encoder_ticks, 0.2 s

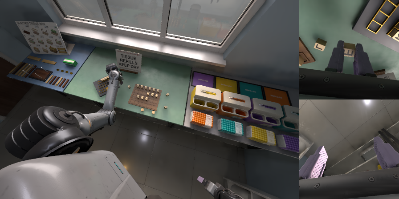R joints 8 71 -40 118 -71 -31 121, 280 -370 887, 0 0 -100, 0 100 0, 94. L joints 10 10 41 83 26 -91 -63, 380 604 874, 8 8 -99, -9 99 7, 23. Torso joints 542. Base. Head 45 66. Camera 202 42 1652, 29 29 -91, 71 -71 0
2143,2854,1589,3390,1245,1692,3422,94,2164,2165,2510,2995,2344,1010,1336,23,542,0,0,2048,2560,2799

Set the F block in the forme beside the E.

2144,2853,1589,3390,1244,1692,3422,94,2179,2211,2603,2936,2259,1002,1236,0,542,0,0,2048,2559,2799
